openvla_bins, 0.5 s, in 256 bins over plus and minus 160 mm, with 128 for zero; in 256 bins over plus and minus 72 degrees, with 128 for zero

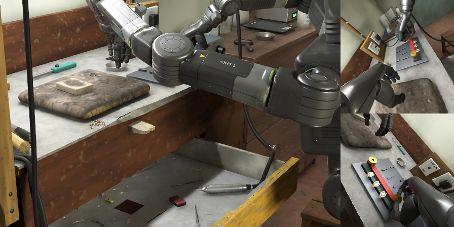R 63 -172 1834, -3 92 40, -98 -10 16, 10, tips 17 29 106, 18 64 108, 7 45 63, -10 43 57, -22 42 52. L -141 -152 1639, -2 93 36, -25 34 -91, 39, tips 15 -20 124, 21 -74 126, 4 -75 125, -13 -75 122, -28 -76 110. Base. Camera 1458, 2 -93 -36

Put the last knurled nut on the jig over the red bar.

129 128 128 128 159 140 0 128 128 128 128 127 127 128 128 127 127 128 127 128 128 128 128 128 128 128 128 128 105 128 128 128 128 128 128 128 128 128 128 128 128 128 128 128 128 128 128
